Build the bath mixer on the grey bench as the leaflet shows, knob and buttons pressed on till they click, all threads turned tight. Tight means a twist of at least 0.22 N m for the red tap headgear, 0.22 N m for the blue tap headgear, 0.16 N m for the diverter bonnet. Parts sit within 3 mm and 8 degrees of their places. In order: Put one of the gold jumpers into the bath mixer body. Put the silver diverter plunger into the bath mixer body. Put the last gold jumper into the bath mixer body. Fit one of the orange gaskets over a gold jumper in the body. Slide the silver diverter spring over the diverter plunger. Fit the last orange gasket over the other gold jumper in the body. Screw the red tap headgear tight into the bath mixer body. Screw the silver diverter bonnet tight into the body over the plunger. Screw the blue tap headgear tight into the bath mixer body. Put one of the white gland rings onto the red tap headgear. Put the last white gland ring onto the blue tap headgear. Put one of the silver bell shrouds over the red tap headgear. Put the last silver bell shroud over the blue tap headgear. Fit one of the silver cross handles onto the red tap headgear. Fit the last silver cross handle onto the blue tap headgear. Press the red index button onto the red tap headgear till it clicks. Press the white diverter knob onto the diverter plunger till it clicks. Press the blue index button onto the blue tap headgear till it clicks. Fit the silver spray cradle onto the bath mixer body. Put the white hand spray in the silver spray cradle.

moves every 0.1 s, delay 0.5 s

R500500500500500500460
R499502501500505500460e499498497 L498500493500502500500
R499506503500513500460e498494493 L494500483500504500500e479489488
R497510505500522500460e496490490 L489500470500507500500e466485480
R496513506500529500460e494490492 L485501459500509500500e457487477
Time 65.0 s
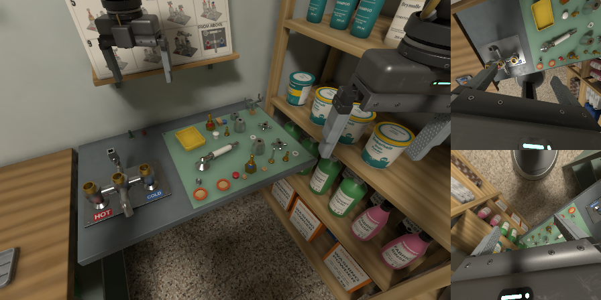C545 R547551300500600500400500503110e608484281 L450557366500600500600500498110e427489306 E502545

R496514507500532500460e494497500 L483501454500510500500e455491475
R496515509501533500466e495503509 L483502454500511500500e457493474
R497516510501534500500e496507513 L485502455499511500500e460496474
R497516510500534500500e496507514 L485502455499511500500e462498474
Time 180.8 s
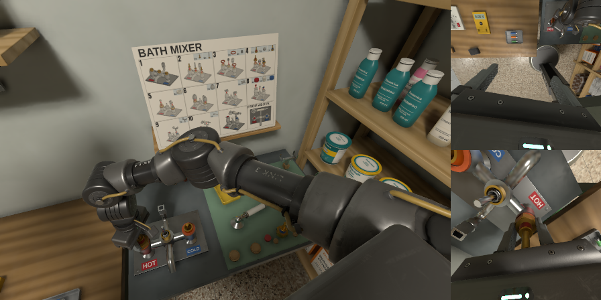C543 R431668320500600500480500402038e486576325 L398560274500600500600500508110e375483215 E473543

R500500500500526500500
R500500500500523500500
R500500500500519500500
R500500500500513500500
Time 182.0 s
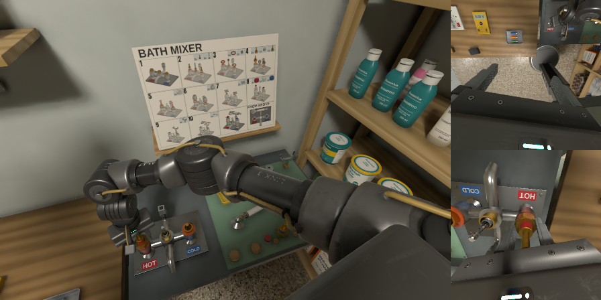C543 R431669320500600500420500440038e488580324 L398560274500600500600500508110e375484215 E473543

R500500500500505500500
R500500500500508500500
R500500500500506500500
hold
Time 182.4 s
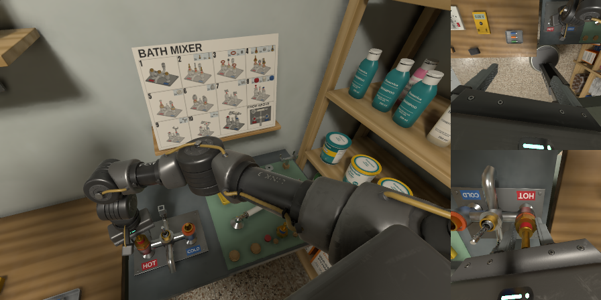C543 R431669320500600500415500447038e488581324 L398560274500600500600500508110e375484215 E473543

hold
R500500500500504500500
R500500500500508500500
R500500500500506500500
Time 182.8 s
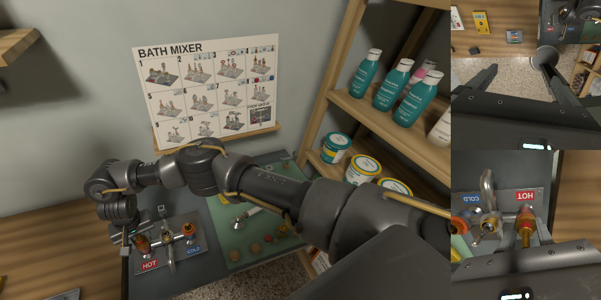C543 R431669320500600500411500453038e488581324 L398560274500600500600500508110e375484215 E473543

hold
hold
R500500500500502500515
hold
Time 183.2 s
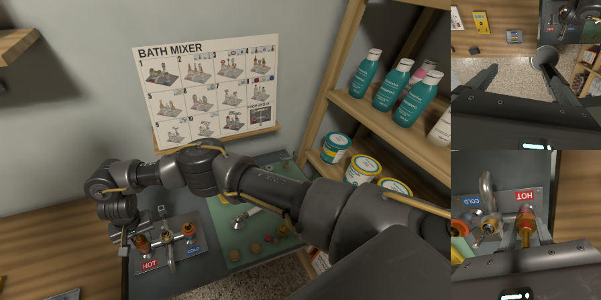C543 R431669320500600500409500459038e488582324 L398560274500600500600500508110e375484215 E473543

hold
hold
hold
hold
R501497499500496500500
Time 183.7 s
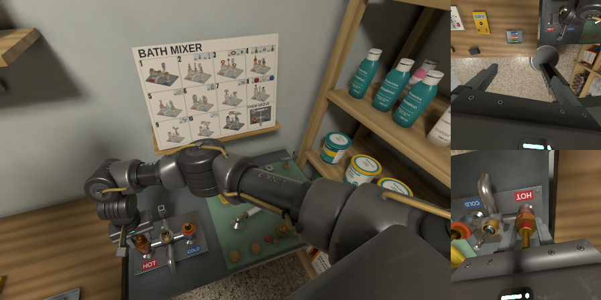C543 R431669320500600500408500461047e488582324 L398560274500600500600500508110e375484215 E473543

R501491500500489500500
R502485501500481500500e501482509
R504481502500475500500e502474512
R510480505500472500500e506470516
R518481508500471500500e513468521
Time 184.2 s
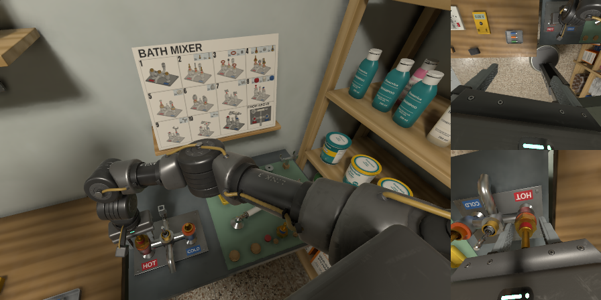C543 R431668320500600500409500459053e488582324 L398560274500600500600500508110e375484215 E473543

R525487510499471498500e513467519
R530494511498471496500e514473516
R537499515497472495500e519481517
R545503518497474495500e524487520
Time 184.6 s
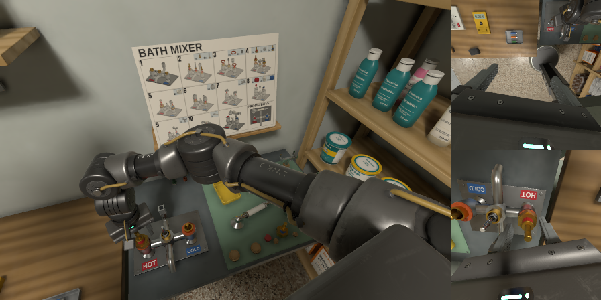C543 R433661321500600500428500431053e489572329 L398560274500600500600500508110e375484215 E473543

R550504521499474495500e529491521
R552505522499474495500e529494520
R553505522499474494500
R553504522500474494500
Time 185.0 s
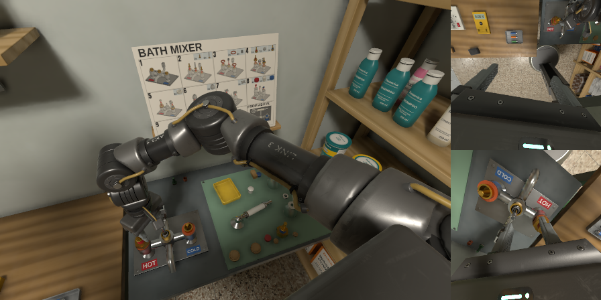C543 R449657327505600498469500405053e496560338 L398560274500600500600500508110e375484215 E473543

R551504522501474495500
R551505522501474495500
R552505523502473495500
R550504523502474495500e535499512 Le500500501
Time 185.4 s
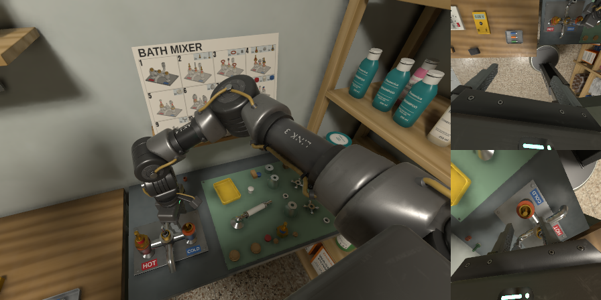C543 R468659335512599500503500400053e509557346 L398560274500600500600500508110e375483215 E473543

R551504523503474495500e539504511
R551505523503474495500e542503510
R550505523503474496500e547505508
R550504523504473497500e557509506
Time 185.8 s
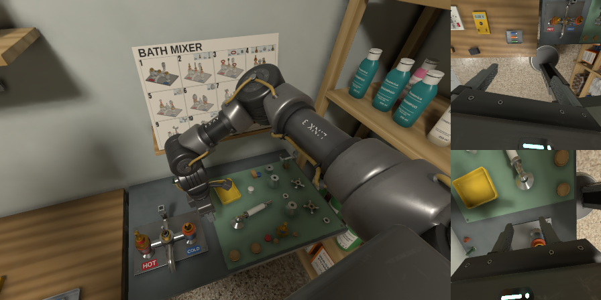C543 R490661345518598508541500409053e523554352 L398560274500600500600500508110e375483215 E473543

R549504522504473497500e563513502
R548505523504473497500e569515497
R544505524505472498500e569512491
R538504522506471498500e569511486
